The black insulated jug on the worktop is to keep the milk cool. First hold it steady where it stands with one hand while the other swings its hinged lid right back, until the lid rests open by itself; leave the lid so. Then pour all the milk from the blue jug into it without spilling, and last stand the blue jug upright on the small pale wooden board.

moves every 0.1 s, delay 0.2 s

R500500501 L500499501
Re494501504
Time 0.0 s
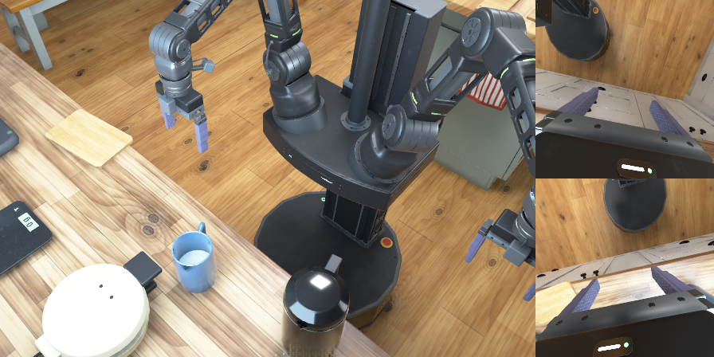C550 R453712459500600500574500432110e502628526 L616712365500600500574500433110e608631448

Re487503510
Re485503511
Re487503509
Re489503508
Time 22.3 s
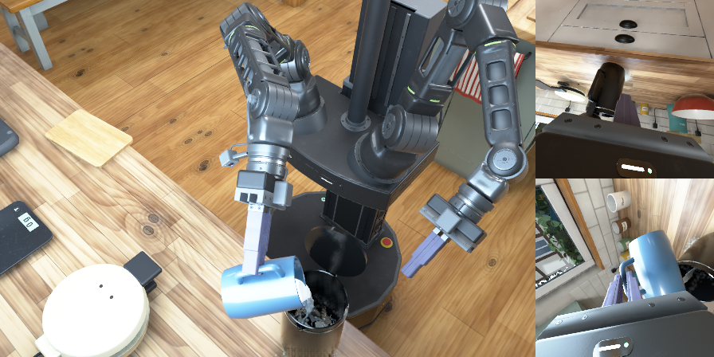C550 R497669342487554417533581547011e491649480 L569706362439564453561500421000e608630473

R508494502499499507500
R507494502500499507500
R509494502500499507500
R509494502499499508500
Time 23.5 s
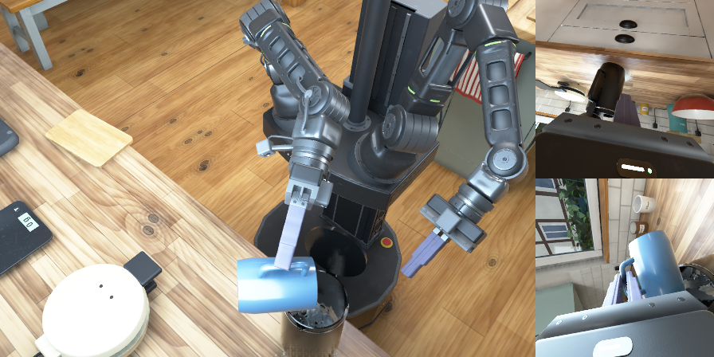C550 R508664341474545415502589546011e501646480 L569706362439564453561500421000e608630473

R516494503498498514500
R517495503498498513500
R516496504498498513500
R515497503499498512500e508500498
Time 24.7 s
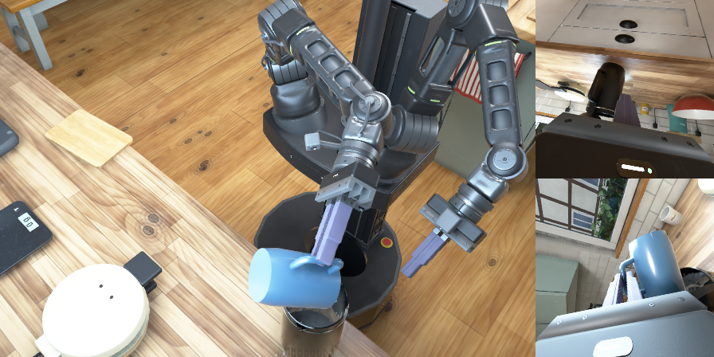C550 R523661342464529411465584542011e511644479 L569706362439564453561500421000e608630473

hold
hold
hold
hold
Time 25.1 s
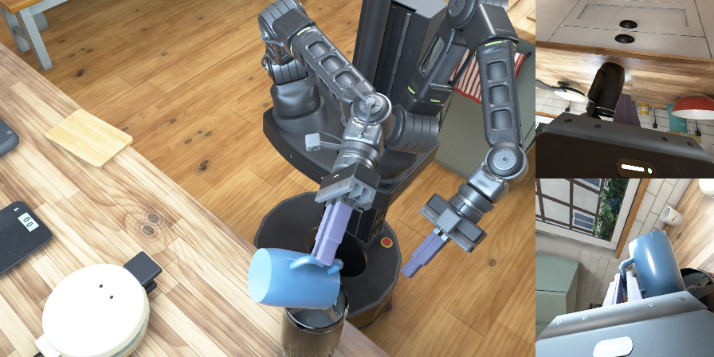C550 R523661342464528411464584541011e511644479 L569706362439564453561500421000e608630473

hold
R501497503
hold
hold
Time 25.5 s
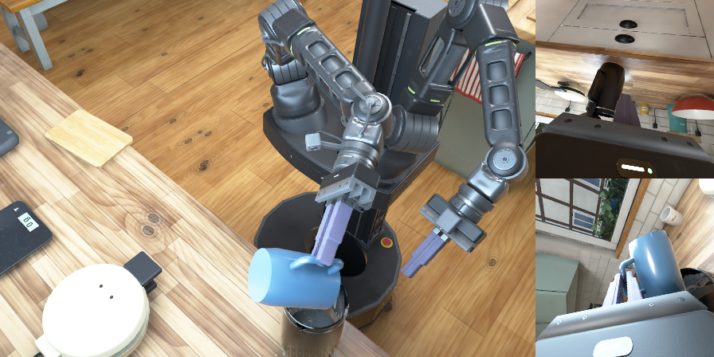C550 R523661342464528411464584541011e511644479 L569706362439564453561500421000e608630473

hold
R495498501500501497500
R491498501501501494500
R485499501501502490500
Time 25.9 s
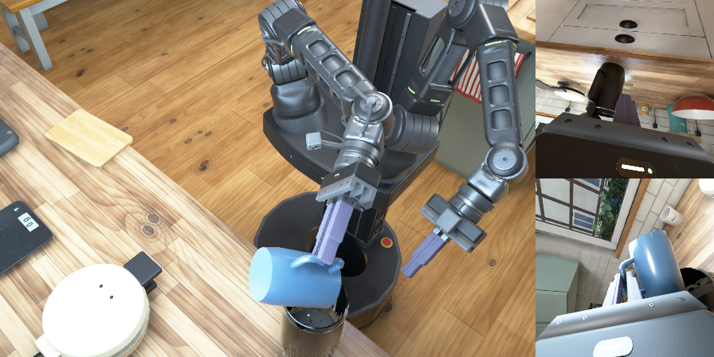C550 R523661343464528411464584541011e511644480 L569706362439564453561500421000e608630473

R480500500501502486500
R478502500501502484500
R477502501501502483500
R478504501501502483500
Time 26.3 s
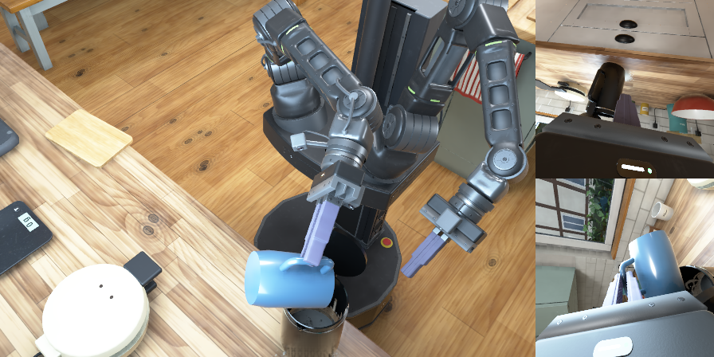C550 R517662342467536413479587544011e507645479 L569706362439564453561500421000e608630473

R478505502501503483500
R479506502501503483500
R480505502500503483500
R480506503500502483500
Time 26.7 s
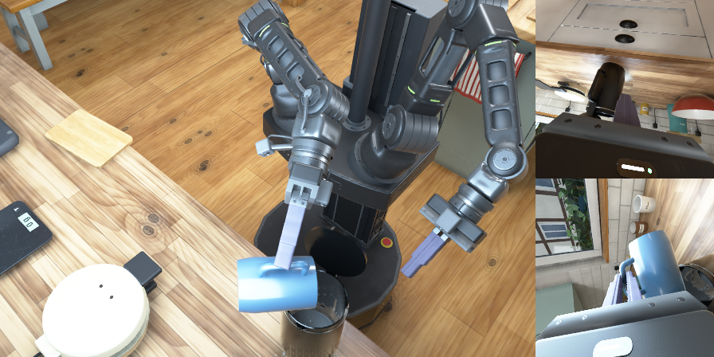C550 R507664342476547415505588547011e499646480 L569706362439564453561500421000e608630473

R480507505500502483500
R478507514500502483500
R476507524500502484500
R472505534500502484500
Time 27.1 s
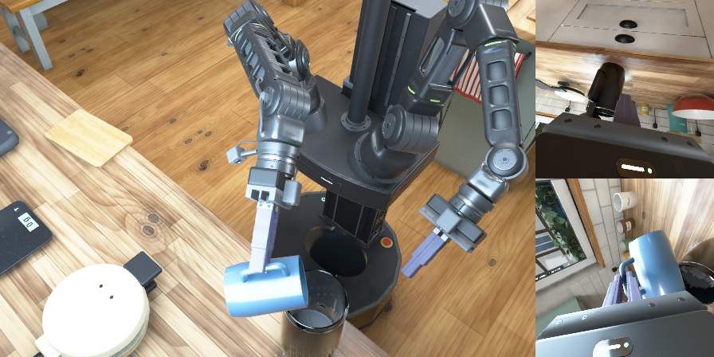C550 R499667342485552416527584547011e491648481 L569706362439564453561500421000e608630473

R471505541501503483500
R471505542500504482500
R473505539500505483500
R474504537500506483500
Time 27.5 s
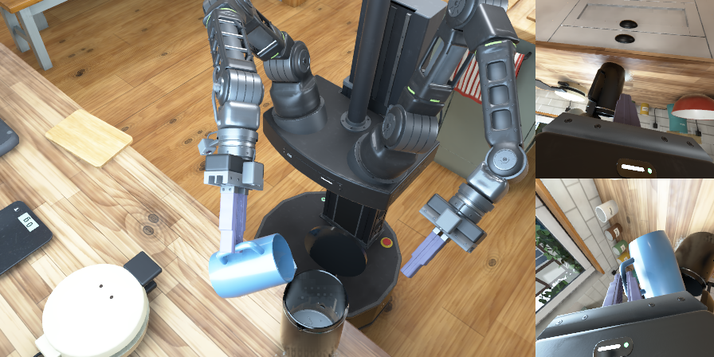C550 R486671355497555417552572546011e479644496 L569706362439564453561500421000e608630473

R475504536499507483500e486499537
R475504536498508484500e489499537
R475504536498508484500e494498536
R475504535497508484500e498498535
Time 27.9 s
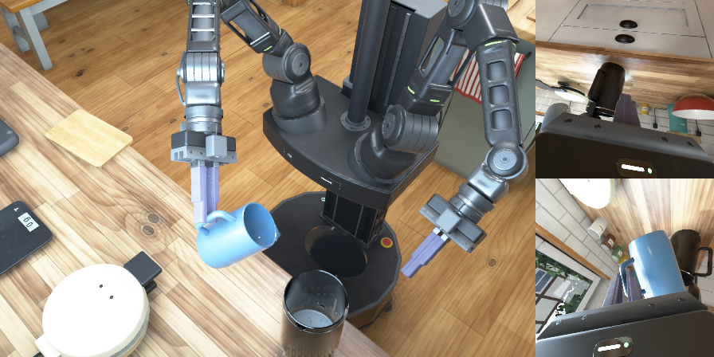C550 R475674371505554416573555540011e472642513 L569706362439564453561500421000e608630473

R474506535497509484500e500499535
R474506536496509484500e502500534
R474505536496510485500e503501535
R474506537495511486500e503503535
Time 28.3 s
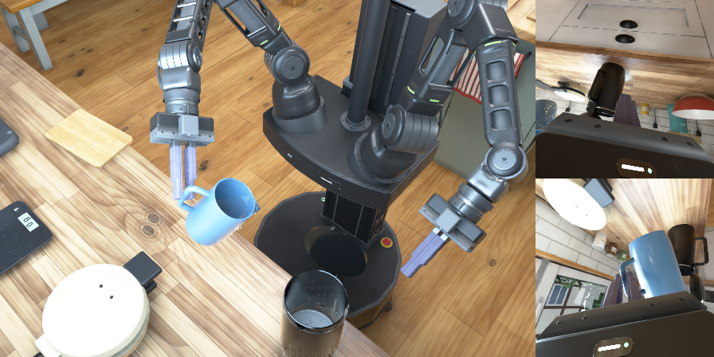C550 R463677386506549413589537527011e470642529 L568706362439564453561500421000e608630473

R474506538495511486500
R472507540495512487500
R472507540494513487500
R472506542493513488500
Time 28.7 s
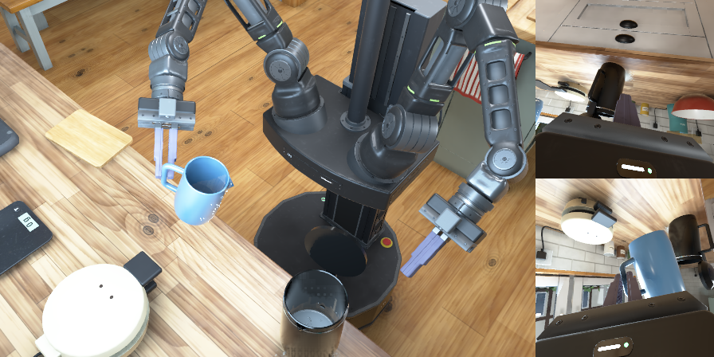C550 R451680402502543410598518510011e472643545 L569705362439564453561500421000e608630473

R471506543493514490500
R469506545493515491500
R469505546494516492500
R469505547495516495500
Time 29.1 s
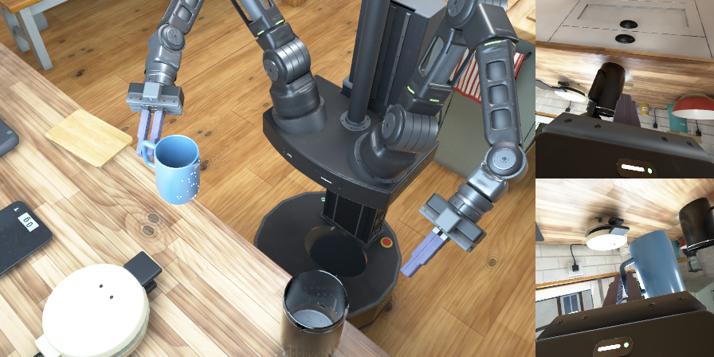C550 R438684420489535407599501489011e475648562 L568705362439564453561500421000e608630473

R470504544496516497500
R478502531498512498500
R488500518499506499500
R493500511499504499500
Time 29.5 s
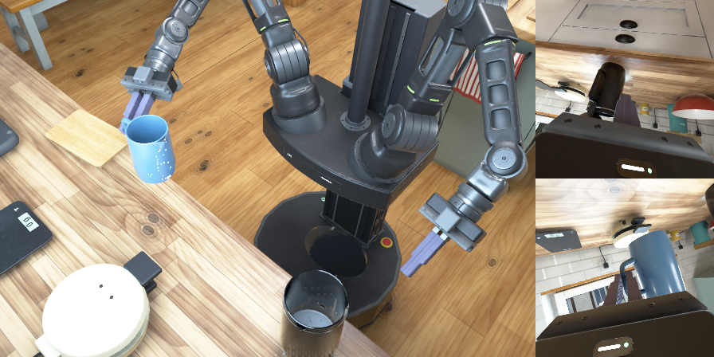C550 R424687440469530410593492465011e484651574 L568705362439564453561500421000e608630473

R493500510499504499500e502504506
R493500510499504499500e500507508
R494499510498504499500e499509509
R493499511498504499500e499510509
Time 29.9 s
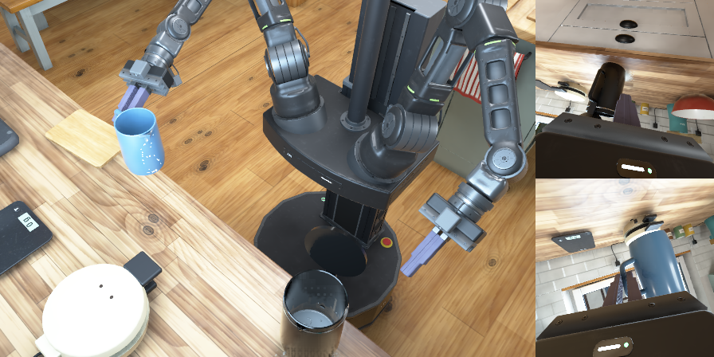C550 R419688446462531413590492458011e488651577 L569705362439564453561500421000e608630473

R494499510499504499500e499510509
R492500511499504499500e498512509
R486501519498507500500e500515513
R479503529498510499500e501520517
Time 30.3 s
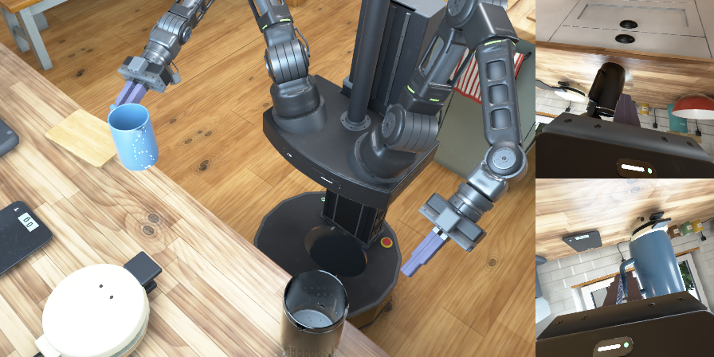C550 R416688450457531415587491452011e488655580 L568705362439564453561500421000e608630473

R475504535498512499500e501526520
R472507539499514500500e496538523
R468509543499516500500e491549524
R467511545499515499500e490555521
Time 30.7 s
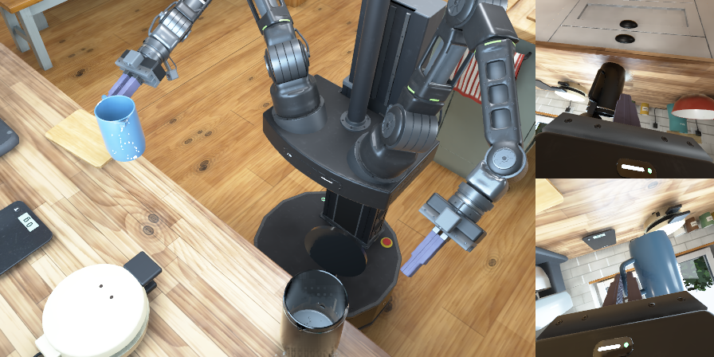C550 R407690462446530422580490441011e488663587 L569705362439564453561500421000e608630473

R467513545499514500500e491557516
R468516545499514500500e494552511
R470518544499513500500e501540509
R472520543499511500500
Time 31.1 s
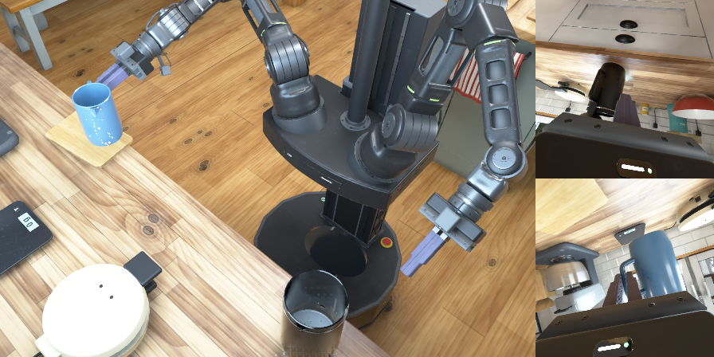C550 R393696481429531436564490424011e484685596 L568705363439564453561500421000e608630473

R474522542499510500500
R476526540499508500500
R478530537499506500500
R483533530499504500500
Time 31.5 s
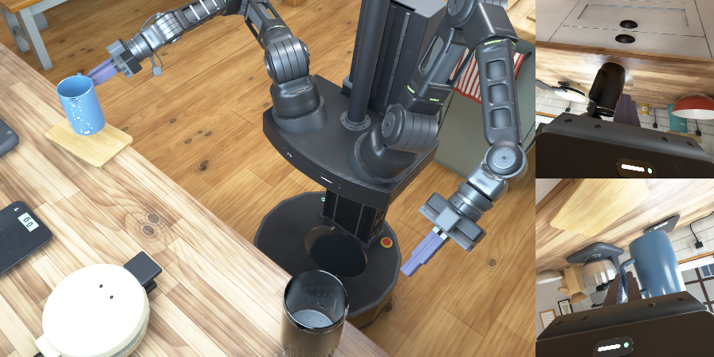C550 R379705500419531450549490414011e486698599 L568705363439564453561500421000e608630473

R488534523
R494528513499501500500e504517500
R498518505e503513500
R501507500e502508500
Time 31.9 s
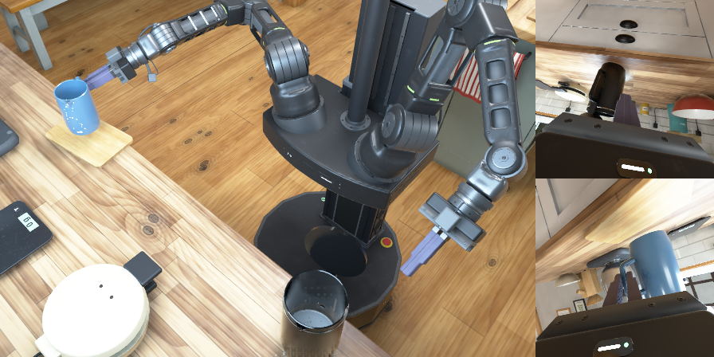C550 R371720514416531455544490411011e490708601 L568705363439564453561500421000e608630473

R501500499e501503500
Re500501500
hold
hold
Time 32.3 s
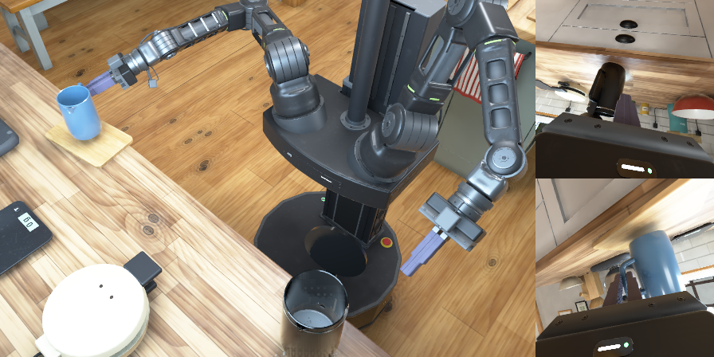C550 R370726515416531456543490410011e491711601 L568705363439564453561500421000e608630473

R501498500499500501500
hold
R501502499
R501506499
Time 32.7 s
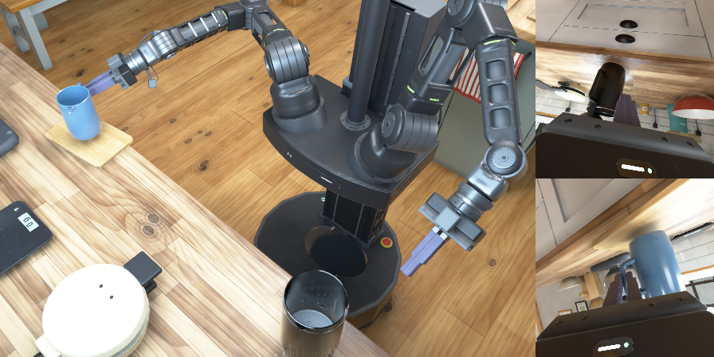C550 R370725515416531456543490410011e491711601 L568705363439564453561500421000e608630473

R501508499
R501508499
R501507500
R501505500
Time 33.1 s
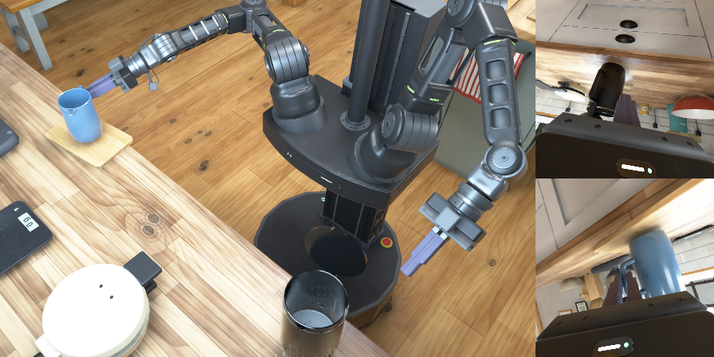C550 R370728515416531456543490410011e491714601 L568705363439564453561500421000e608630473

R501502500
hold
hold
R501500499500500500516
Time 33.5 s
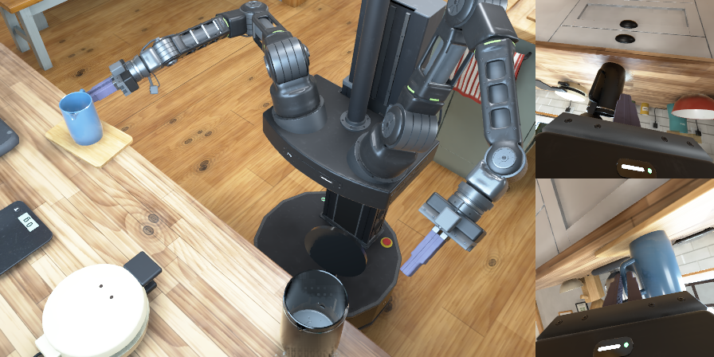C550 R370731515416530456543490410011e491716601 L568705363439564453561500421000e608630473

hold
hold
hold
hold
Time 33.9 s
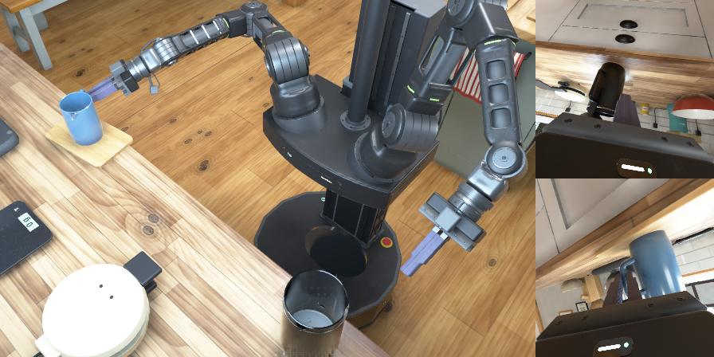C550 R370731515416530456543490410011e491717601 L569705363439564453561500421000e608630473

hold
hold
hold
R502499501
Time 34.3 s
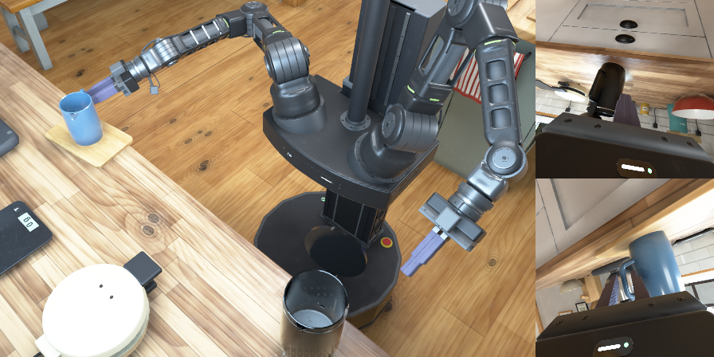C550 R370731515416530456543490410027e491717601 L569705363439564453561500421000e608630473

R507497504
R514494507e515501504
R521491510e521536497
R525490512e524569486
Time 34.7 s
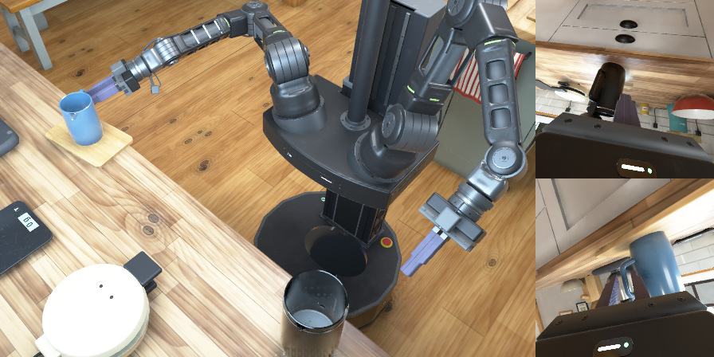C550 R371731516416530456543490410027e493716601 L568705363439564453561500421000e608630473

R528490514e523574476
R530490514e520563471
R525492512e515544475
R518494508e509526483
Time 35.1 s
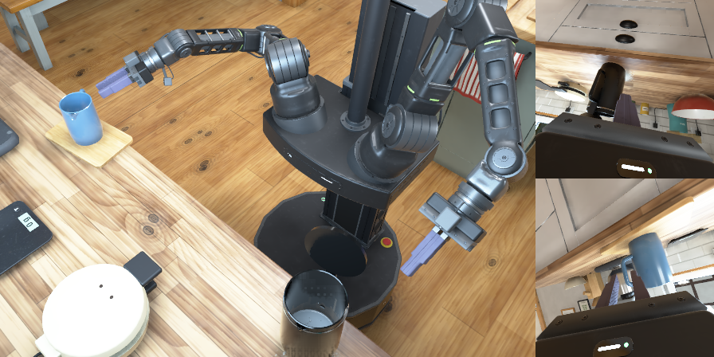C550 R382727522416530456543490410027e503739596 L569705363439564453561500421000e608630473

R510497504e503512490
Re500505496
hold
hold
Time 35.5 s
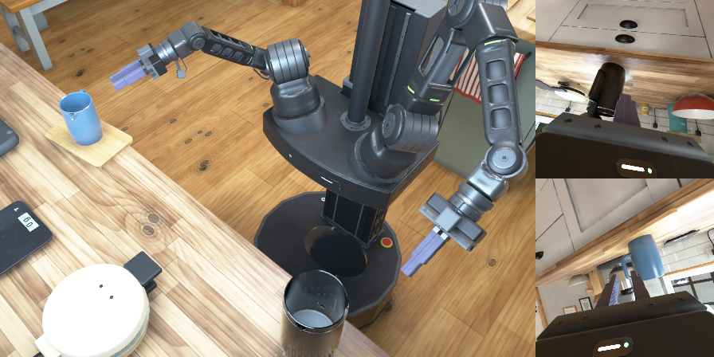C550 R390724526416530456543490410027e508752589 L569705363439564453561500421000e608630473

hold
hold
hold
R500500498
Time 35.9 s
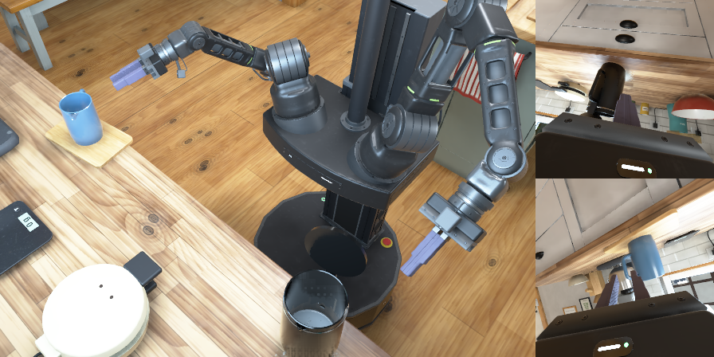C550 R390724526416530456543490410027e508753588 L569705363439564453561500421000e608631473

hold
R501500498
hold
hold
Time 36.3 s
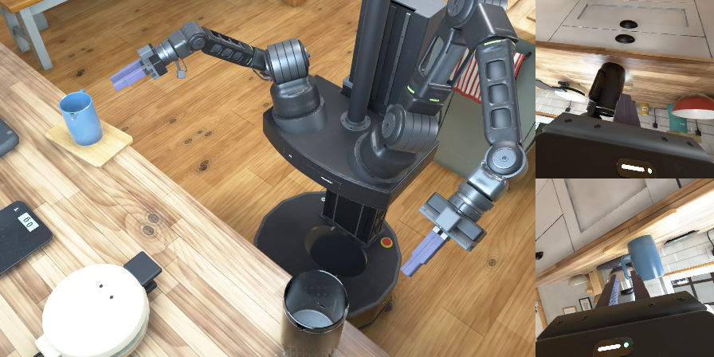C550 R390724525416530456544490411027e508753588 L569705363439564453561500421000e608631473

hold
hold
hold
R500499500
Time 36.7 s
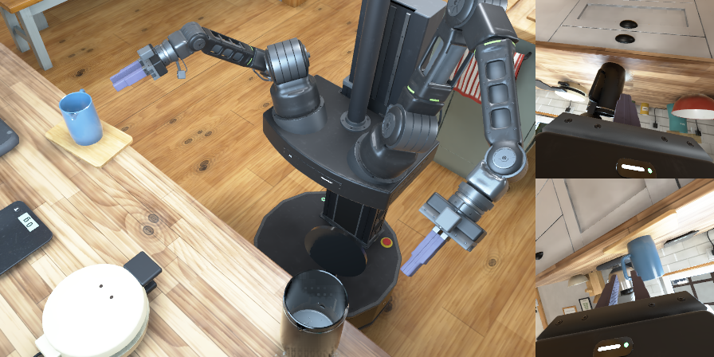C550 R390724525416530456543490410027e508753588 L569705363439564453561500421000e608631473

hold
hold
hold
hold
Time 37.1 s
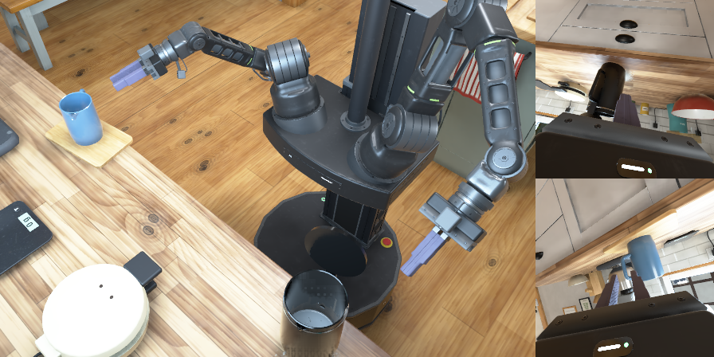C550 R390724525416530456543490410027e508753588 L569705363439564453561500421000e608631473

hold
hold
hold
hold
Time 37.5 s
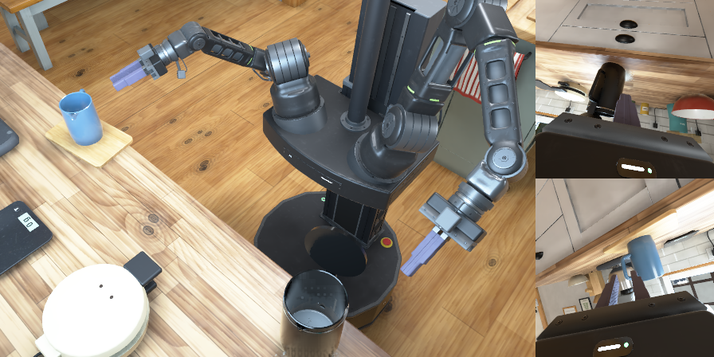C550 R390724525416530456543490410027e508753588 L569705363439564453561500421000e608631473

hold
hold
hold
hold
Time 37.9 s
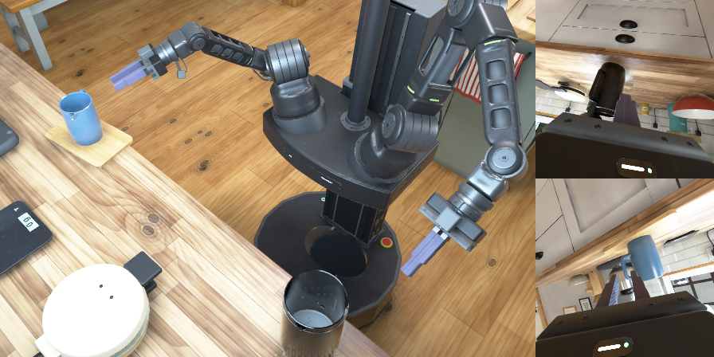C550 R390724525416530456543490410027e508753588 L569705363439564453561500421000e608631473

done
